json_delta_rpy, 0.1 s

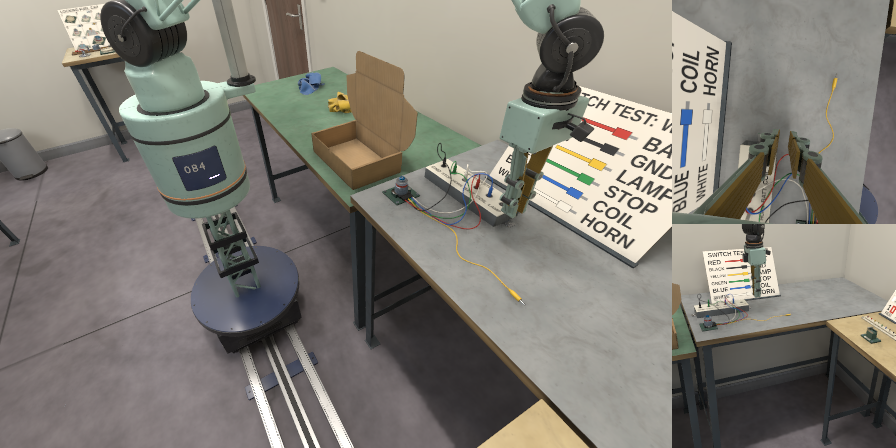R 730 605 111, 4 2 -100, -2 -100 -2, 19. Base. Camera 1082 -14 613, -68 31 -67, 47 88 -6

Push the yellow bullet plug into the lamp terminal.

{"arm": {"position": {"x": 6.1, "y": -6.0, "z": -1.7}, "rotation": {"roll": -0.2, "pitch": -3.2, "yaw": -0.3}}}
